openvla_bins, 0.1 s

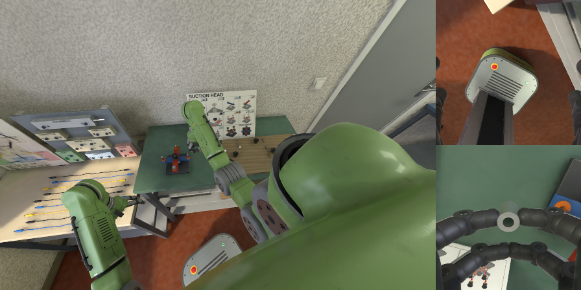R -101 15 791, 1 62 79, -89 36 -27, 12, tips 18 -13 131, 18 15 130, -18 6 130, -18 -6 130. L -387 304 619, 0 62 78, 44 -70 56, 126, tips 18 74 147, 18 -74 147, -18 -74 147, -18 74 147. Base. Head -35 52. Camera 744, 0 -62 -79

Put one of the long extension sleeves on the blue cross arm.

110 129 125 128 126 126 0 128 128 128 128 128 128 128 128 128 128 128 128 128 128 128 128 128 128 255 128 128 128 128 128 128 128 128 128 128 128 128 128 128 128 128 128
